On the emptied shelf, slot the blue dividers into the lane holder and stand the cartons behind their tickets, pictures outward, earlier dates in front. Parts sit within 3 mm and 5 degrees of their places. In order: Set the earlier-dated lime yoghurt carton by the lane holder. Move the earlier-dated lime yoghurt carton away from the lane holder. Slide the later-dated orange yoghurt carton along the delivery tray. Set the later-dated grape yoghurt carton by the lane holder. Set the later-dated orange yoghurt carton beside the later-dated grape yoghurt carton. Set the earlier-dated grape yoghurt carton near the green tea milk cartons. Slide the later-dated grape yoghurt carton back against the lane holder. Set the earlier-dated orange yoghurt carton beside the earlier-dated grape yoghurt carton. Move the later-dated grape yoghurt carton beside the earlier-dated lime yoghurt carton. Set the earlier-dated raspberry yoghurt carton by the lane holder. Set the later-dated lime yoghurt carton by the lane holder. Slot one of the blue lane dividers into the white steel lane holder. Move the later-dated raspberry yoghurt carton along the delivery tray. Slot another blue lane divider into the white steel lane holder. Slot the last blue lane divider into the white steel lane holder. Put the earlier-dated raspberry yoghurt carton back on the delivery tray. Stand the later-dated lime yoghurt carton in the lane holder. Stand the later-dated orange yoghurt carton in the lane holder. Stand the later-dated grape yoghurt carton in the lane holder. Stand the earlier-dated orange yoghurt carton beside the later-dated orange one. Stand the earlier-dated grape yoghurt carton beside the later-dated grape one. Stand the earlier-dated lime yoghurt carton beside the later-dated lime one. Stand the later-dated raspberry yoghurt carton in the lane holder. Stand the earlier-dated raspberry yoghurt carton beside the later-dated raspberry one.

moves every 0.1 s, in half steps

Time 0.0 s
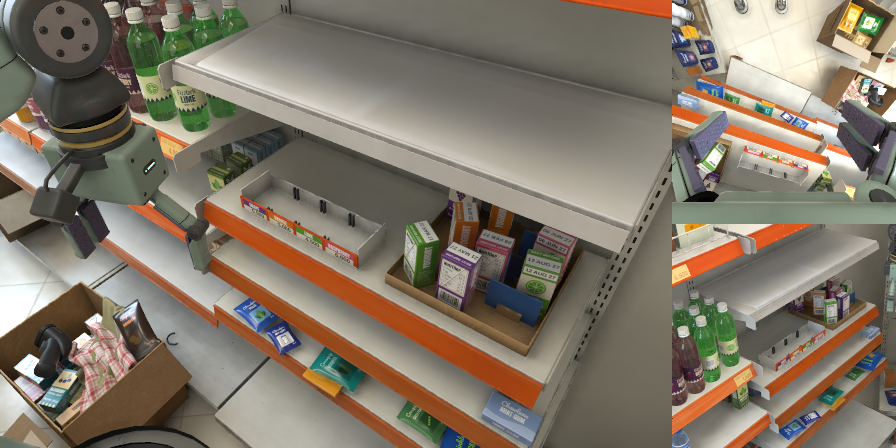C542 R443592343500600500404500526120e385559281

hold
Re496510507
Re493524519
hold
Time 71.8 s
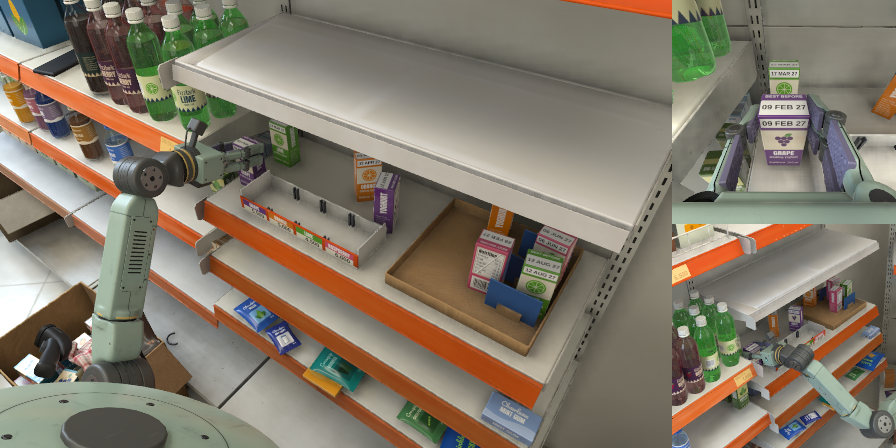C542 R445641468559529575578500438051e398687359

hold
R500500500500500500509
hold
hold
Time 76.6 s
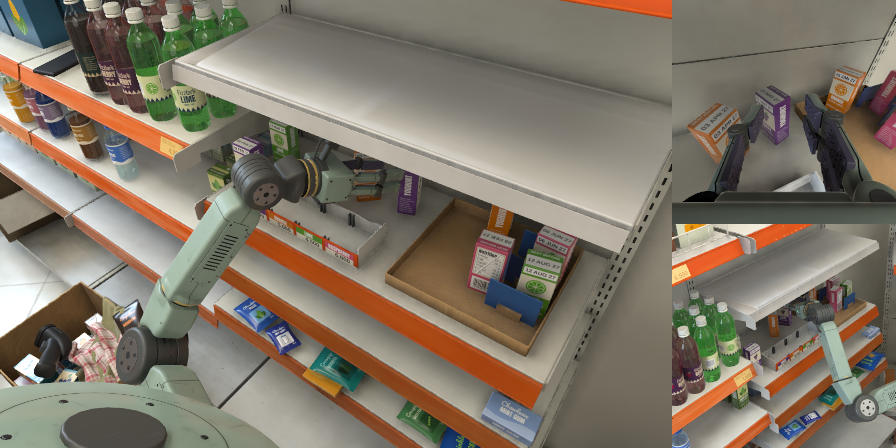C542 R515632432583529548550500414048e411681371

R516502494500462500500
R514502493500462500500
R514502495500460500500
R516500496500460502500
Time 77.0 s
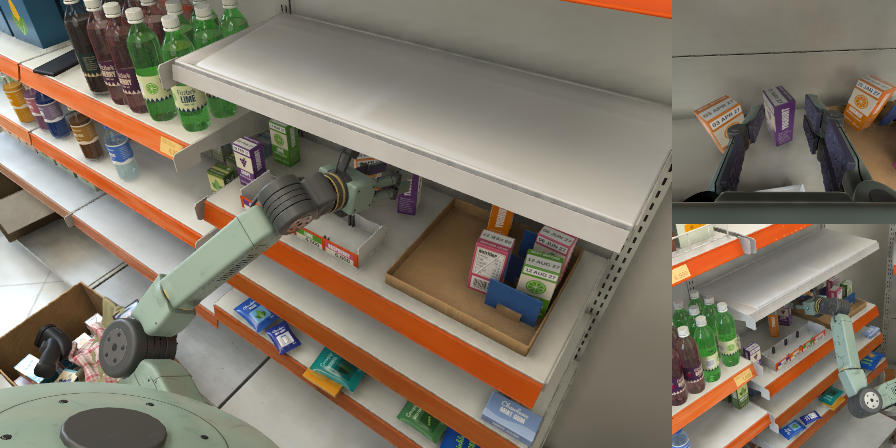C542 R518633431566529569572500431048e409672369

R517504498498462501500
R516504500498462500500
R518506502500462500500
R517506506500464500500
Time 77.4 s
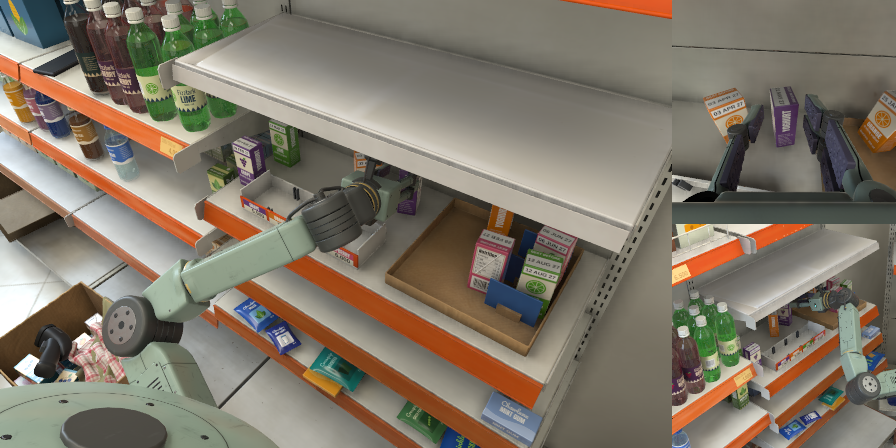C542 R522634431546529584588500452048e414660371

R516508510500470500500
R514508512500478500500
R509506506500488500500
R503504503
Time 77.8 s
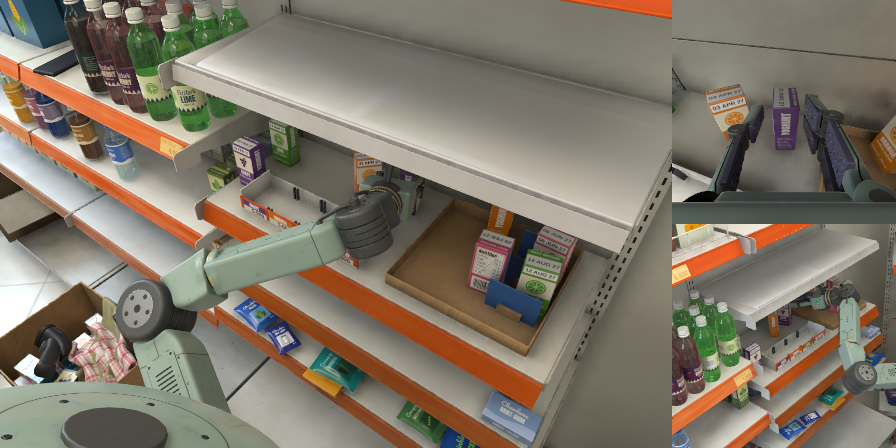C542 R524635433534529589594500465048e421654373

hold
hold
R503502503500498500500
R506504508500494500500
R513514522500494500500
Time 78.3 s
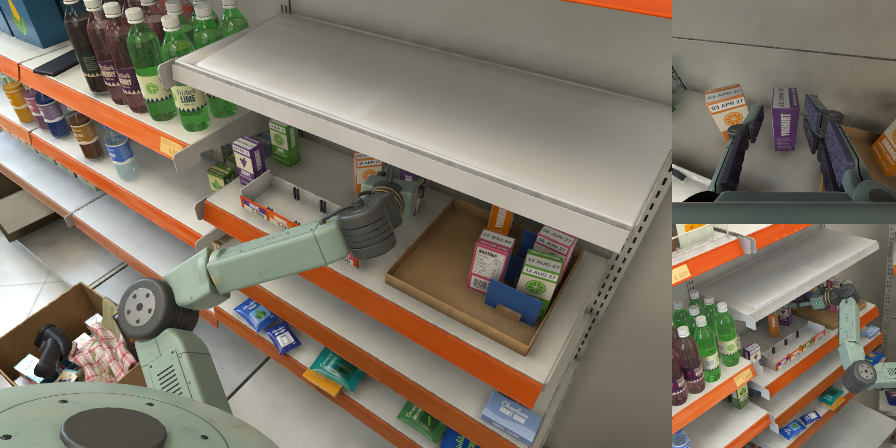C542 R525636434532529590594500466048e422654374

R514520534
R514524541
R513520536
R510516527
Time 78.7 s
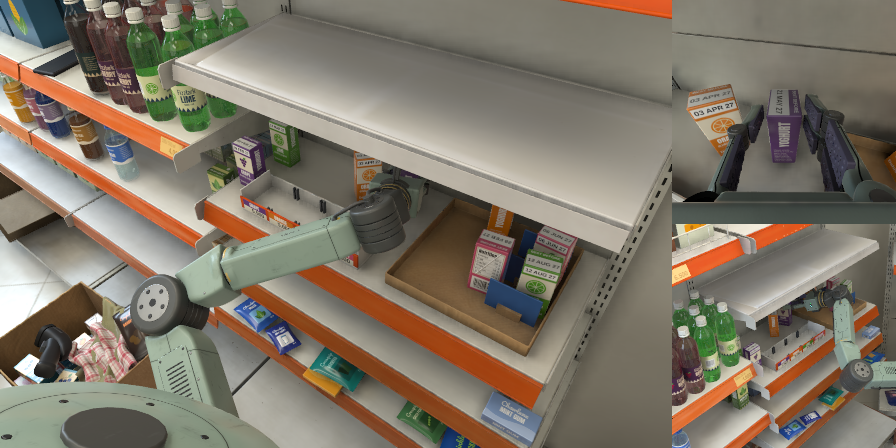C542 R528640441531529590595500467048e425656376

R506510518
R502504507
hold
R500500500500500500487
